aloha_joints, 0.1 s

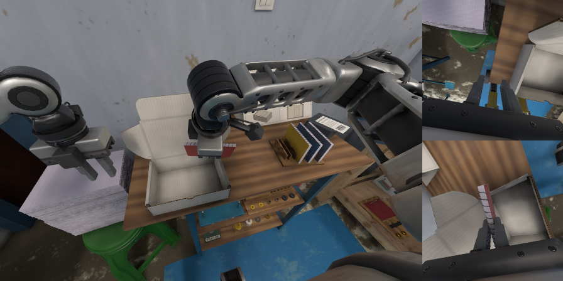R joints 96 31 -86 127 -106 99 19, 389 -87 1019, 42 -7 -90, -87 25 -42, 10. L joints 98 51 -91 116 97 -92 64, 391 188 992, 0 0 -100, -2 -100 0, 33. Torso joints 408. Base. Head -15 42. Camera 121 -21 1288, 72 -19 -67, -26 -97 0
[1.705, 0.886, -1.594, 2.020, 1.685, -1.611, 1.117, 0.30, 1.682, 0.550, -1.501, 2.222, -1.845, 1.724, 0.335, 0.09, 0.408, 0.000, 0.000, 0.000, -0.260, 0.733]

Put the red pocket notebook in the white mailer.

[1.705, 0.886, -1.594, 2.020, 1.686, -1.610, 1.117, 0.30, 1.665, 0.409, -1.557, 2.169, -1.961, 1.686, 0.264, 0.00, 0.408, 0.000, 0.000, 0.000, -0.260, 0.733]
